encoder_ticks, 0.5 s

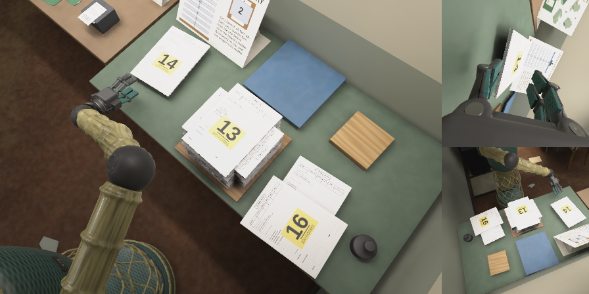R joints 107 -15 58 89 35 77 32, 773 373 95, 93 10 -35, 34 5 94, 60. Torso joints 617. Base. Camera 568 -405 1160, 22 28 -93, 67 -74 -7
3261,1876,2711,3066,2451,2921,2408,60,617,0,0,2048

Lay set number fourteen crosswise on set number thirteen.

3234,1884,2679,3044,2412,2889,2425,33,617,0,0,2048
